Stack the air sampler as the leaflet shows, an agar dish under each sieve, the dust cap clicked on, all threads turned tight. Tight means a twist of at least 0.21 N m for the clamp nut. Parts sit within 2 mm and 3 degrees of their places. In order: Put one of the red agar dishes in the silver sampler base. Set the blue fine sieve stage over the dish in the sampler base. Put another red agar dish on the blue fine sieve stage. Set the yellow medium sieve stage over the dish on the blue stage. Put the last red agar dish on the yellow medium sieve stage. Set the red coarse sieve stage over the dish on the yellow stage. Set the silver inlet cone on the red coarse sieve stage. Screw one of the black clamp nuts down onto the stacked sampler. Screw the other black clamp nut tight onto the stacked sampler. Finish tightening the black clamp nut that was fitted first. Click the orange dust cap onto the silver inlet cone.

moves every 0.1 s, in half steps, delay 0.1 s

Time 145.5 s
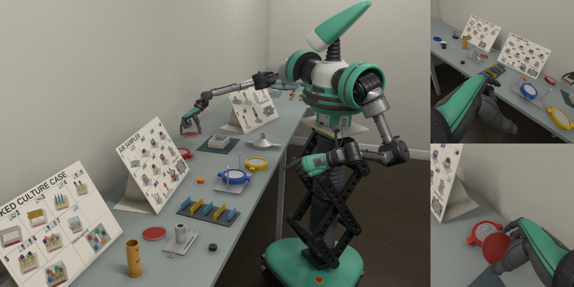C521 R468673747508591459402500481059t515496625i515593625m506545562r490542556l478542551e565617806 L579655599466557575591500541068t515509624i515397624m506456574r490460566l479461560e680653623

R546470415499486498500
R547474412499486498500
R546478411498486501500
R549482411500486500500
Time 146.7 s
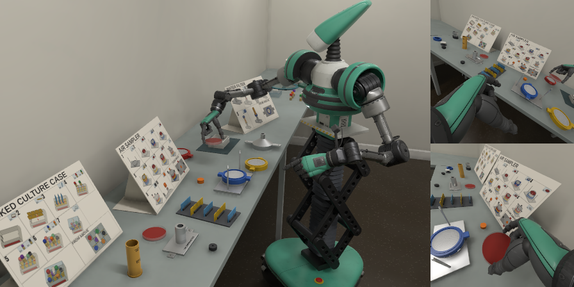C521 R499661690520591463412500452059t515496625i515593625m506545562r490542556l478542551e558627791 L579655599466557575591500541068t515509624i515397624m506456574r490460566l479461560e680653623

R549502409499482498500
R548506410500484500500
R549510411500484500500
R550516411498480501500
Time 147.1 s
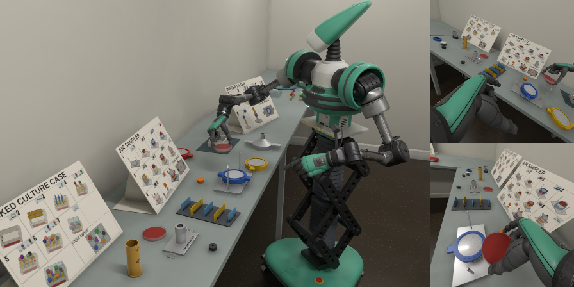C521 R510661671525591466419500441059t515496625i515593625m506545562r490542556l478542551e554632778 L579655599466557575591500541068t515509624i515397624m506456574r490460566l479461560e680653623

R546524415498478501500
R537544429500476500500
R527558448500478500500
R514562475497484499500
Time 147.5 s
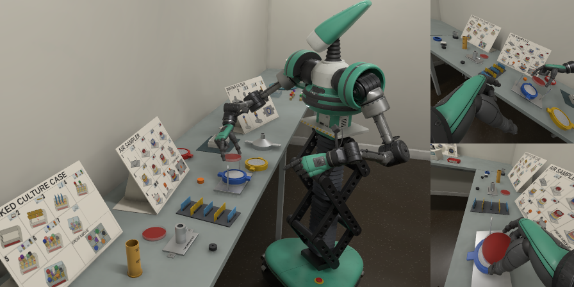C521 R519667653530591471430500429059t515496625i515593625m506545562r490542556l478542551e552636764 L579655599466557575591500541068t515509624i515397624m506456574r490460566l479461560e680653623

R504552495498492501500
R499534503
R499518503500500500500
R501508502
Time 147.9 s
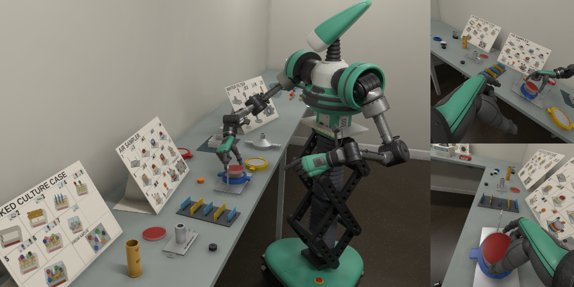C521 R521678649532591473436500424059t515496625i515593625m506545562r490542556l478542551e554639761 L579655599466557575591500541068t515509624i515397624m506456574r490460566l479461560e680653623

hold
hold
hold
hold
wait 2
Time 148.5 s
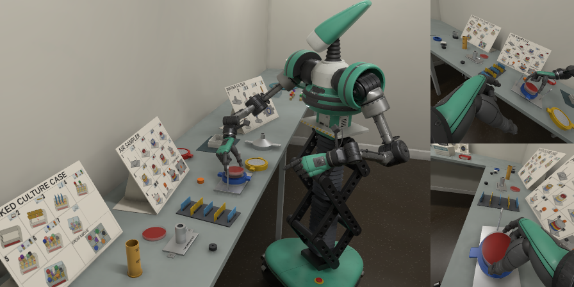C521 R521679649532591473435500424059t515496625i515593625m506545562r490542556l478542551e554640761 L579655599466557575591500541068t515509624i515397624m506456574r490460566l479461560e680653623

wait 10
R497506504
R497512506e498496505
R497516506t501510502r500501500
R499514503
R501516502
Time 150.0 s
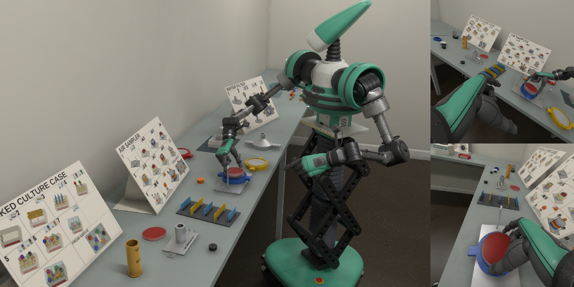C521 R521681650532591473435500424059t515495625i515593626m506545562r490542556l478542551e554639761 L579655599466557575591500541068t515509624i515397624m506456574r490460566l479461560e680652623

R500512500
R500506500
R500506500
hold
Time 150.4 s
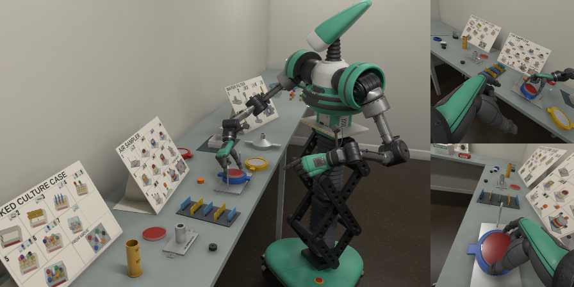C521 R521683650532591473436500424059t516495625i515593626m506545562r490543556l478542551e555640761 L579655599466557575591500541068t515509624i515397624m506456574r490460566l479461560e680652623

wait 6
R500502500
Rt499508501i500493501
R500502500t500503500i500497500
Rt500499500i500501500
Rt500499500i500501500
Rt500498500i500502500
Rt500498500i500502500
Rt500497499i500506500m500499502r500499501l500499501
Ri500508499m500498506r500499502
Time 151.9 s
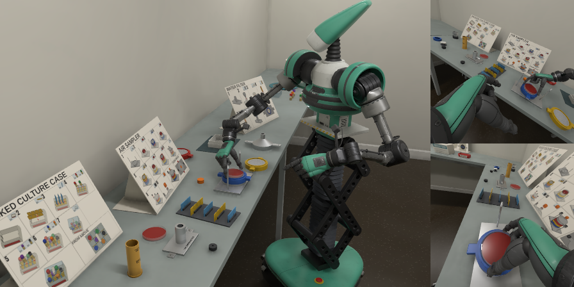C521 R521683650532591473435500424065t516491624i515597625m506545562r490543556l478542551e555640761 L579655599466557575591500541068t515509624i515397624m506456574r490460566l479461560e680653623

Rt499499500m500498507r500498506l501498505
R500498500t499501500m500499507r500499504l501499503
Ri499500500m500500506l501499506
Ri500499500r500498503
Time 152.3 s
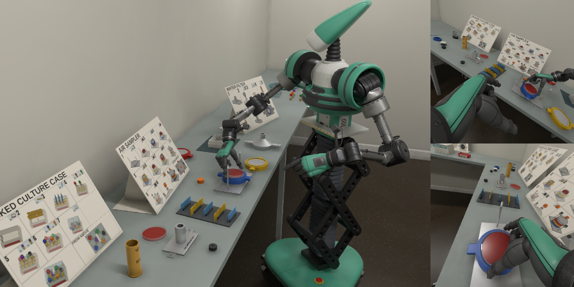C521 R521683650532591473435500424068t515490624i515603624m506543571r490541561l479540555e555640761 L579655599466557575591500541068t515509624i515397624m506456574r490460566l479461560e680653623

R500498500r500498503l500499504
R500494500r500499503
R500488500i500501500
R500480500r500501501
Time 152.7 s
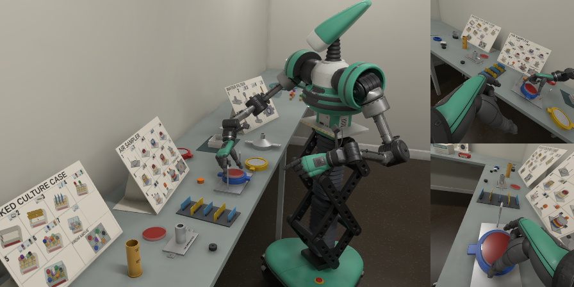C521 R521683650532591473435500424067t515491624i515602625m506543574r490539564l478539559e555640761 L579655599466557575591500541068t515509624i515397624m506456574r490460566l479461560e680653623

R500472500r500501501
R500462500
R500456500
R500470500
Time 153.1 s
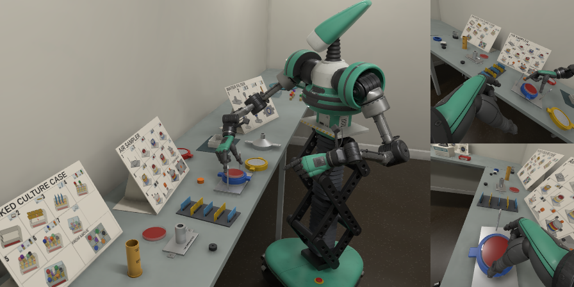C521 R521676650532591473435500424067t515491624i515603625m506543574r490540565l478539560e554638762 L579655599466557575591500541068t515509624i515397624m506456574r490460566l479461560e680653623

R500488500
hold
hold
Rt500499500
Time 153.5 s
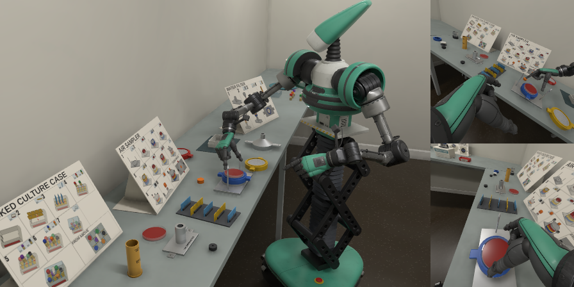C521 R521673651532591473435500424067t515491624i515603625m506543574r490540566l478539560e553637762 L579655599466557575591500541068t515509624i515397624m506456574r490460566l479461560e680653623

Rt501499500m500500501
Rt501494499i501506498m499502508r499500503
Rt499486494i503515493m498518529r499504521l501497507
Rt498480488i504521487m498554539r496531545l498512535
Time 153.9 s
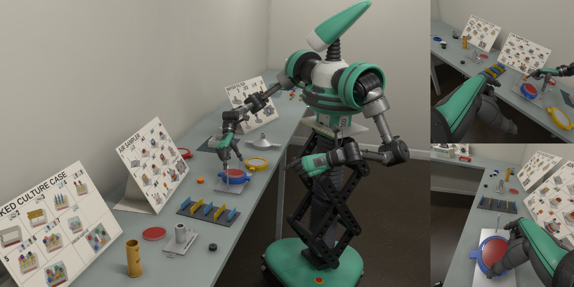C521 R521673651532591473435500424074t516487623i516607623m506544580r490540568l479539560e553637762 L579655599466557575591500541068t515509624i515397624m506456574r490460566l479461560e680653623

Rt500480486i504519486m499575525r495575539l493550544
Rt500486489i503513489m500567502r496579517l490581518
Rt499493494i502507493r501555493l492571488
Rt497498497r503518493
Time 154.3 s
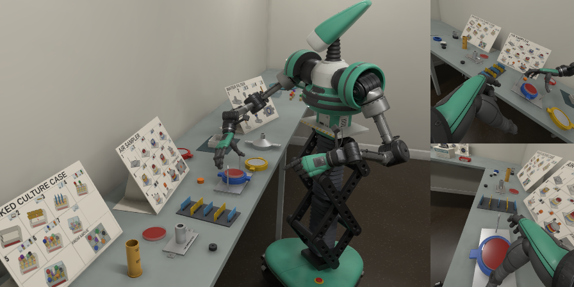C521 R521673651532591473435500424096t515465608i520628609m504624611r485616613l470603602e553637762 L579655599466557575591500541068t515509624i515397624m506456574r490460566l479461560e680653623

Rr502509494l500511489
Rl501504495
Rt502500499
Rt503500501i500499501m500500501r500501500l501499501
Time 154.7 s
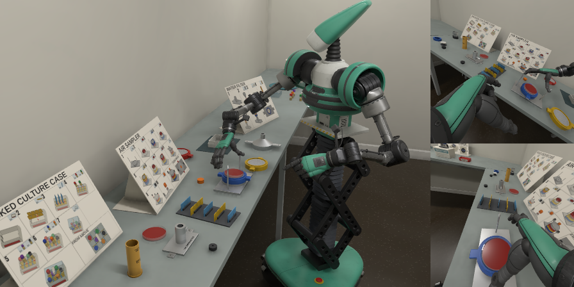C521 R521673651532591473435500424096t512464606i521630607m504630608r487630605l469625584e553637762 L579655599466557575591500541068t515509624i515397624m506456574r490460566l479461560e680653623

R505482504501500502500t502504505i500495505m500495505r500496504l501496505
R510456511504504503500
R521440527507510505500t500504504i500494505m500494505r500495504l501496504
R537440549511516508500t500503503r500496503
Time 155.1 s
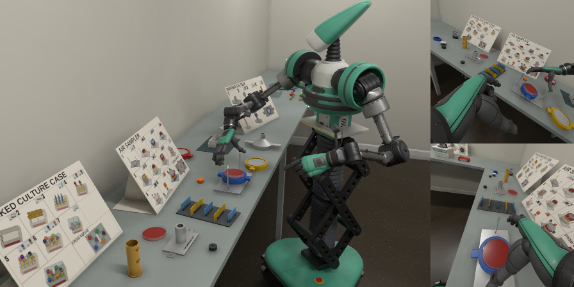C521 R522668652530592474434500425096t515468611i521626611m504626613r487627608l470621588e552636763 L579655599466557575591500541068t515509624i515397624m506456574r490460566l479461560e680653623

R549454564514520510500t500502501i500498501m500499500
R556472572518524513500t500503501i500497502m500498501
R558488576521526514500t500501500i500499500m500499500
R558502576520524512500i500499501
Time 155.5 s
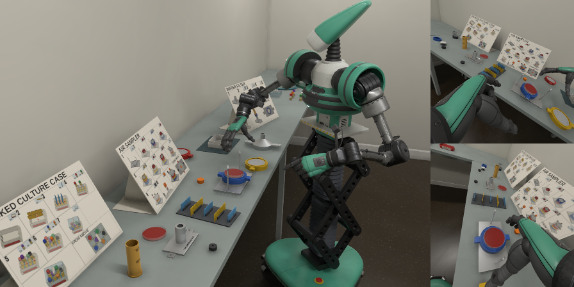C521 R532659666518596479422501437096t515471613i521621614m504623615r487623610l471619590e553634774 L579655599466557575591500541068t515509624i515397624m506456574r490460566l479461560e680653623

R558514576520524512500t500503502i500498501m500498501
R558526576520524512500t500505503i500496502
R555542571520524512500t500499500i500501500m500501500
R550556566519522510500i500503498e524508528
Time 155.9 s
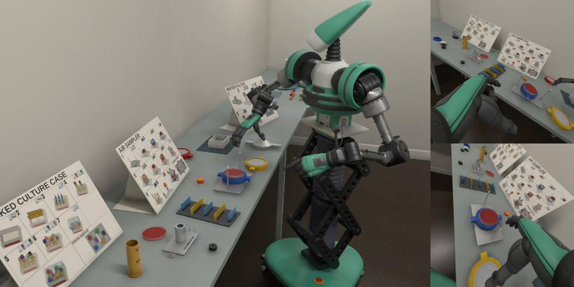C521 R544663683506599489412500453096t515474615i521619615m504621615r487623611l471619590e558634784 L579655599466557575591500541068t515509624i515397624m506456574r490460566l479461560e680653623

R543570556516518510500t500497498e525510526
R534582548514514509500i500501499
R524578533509510504500
R512566519505504502500
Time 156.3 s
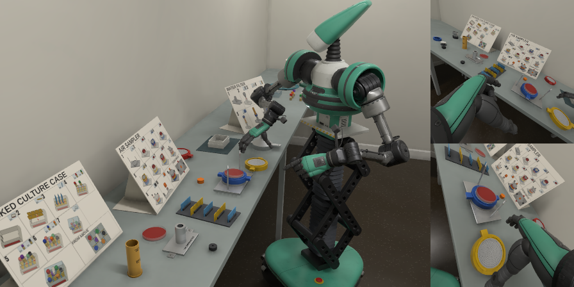C521 R552680694499600498406498466096t515471613i521622613m504623615r487623611l471619590e565637790 L579655599466557575591500541068t515509624i515397624m506456574r490460566l479461560e680653623

R505546509503502501500
R504528503
R500512500
R500504500
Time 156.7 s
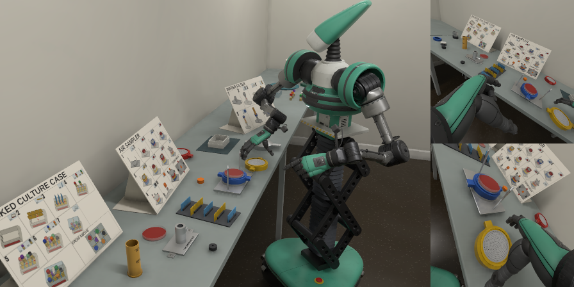C521 R553687695498600499406498467096t515471613i521622613m504623615r487623611l471619590e567639790 L579655599466557575591500541068t515509624i515397624m506456574r490460566l479461560e680653623

hold
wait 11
R501514497
R503528494
R503538494
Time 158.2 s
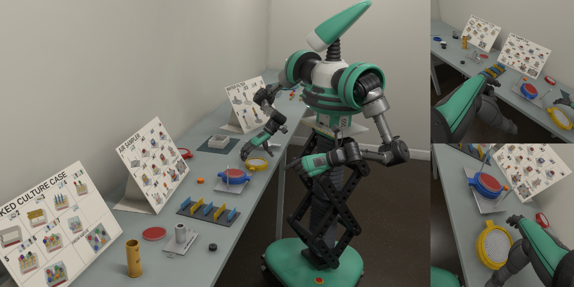C521 R553689695499600500406498467096t515471613i521622613m504623615r487623611l471619590e567639790 L579655599466557575591500541068t515509624i515397624m506456574r490460566l479461560e680653623

R502540495
R499534498
R500526500e501502497
R501516502e498500496
